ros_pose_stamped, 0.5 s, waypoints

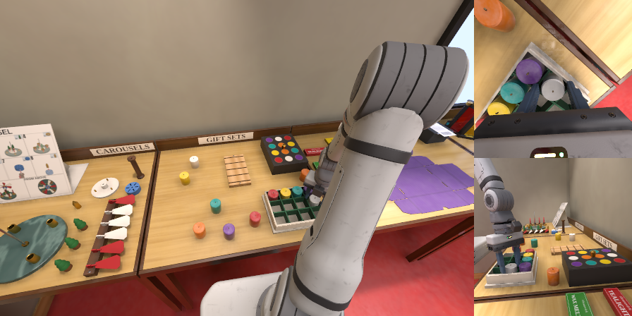R 401 -222 60, 4 -4 -100, -69 -73 0, 50. Base. Camera 5 139 705, 71 -10 -69, -14 -99 0
pose: {position: {x: 0.4009, y: -0.2221, z: 0.0601}, orientation: {x: 0.929, y: -0.370, z: 0.027, w: 0.012}}
gripper: {position: 0.0499}
base: {forward: 0.0000, left: 0.0000, turn_left: 0.000}

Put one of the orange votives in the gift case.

pose: {position: {x: 0.4209, y: -0.2265, z: 0.0881}, orientation: {x: 0.929, y: -0.370, z: 0.027, w: 0.012}}
gripper: {position: 0.0639}
base: {forward: -0.0001, left: 0.0000, turn_left: 0.000}
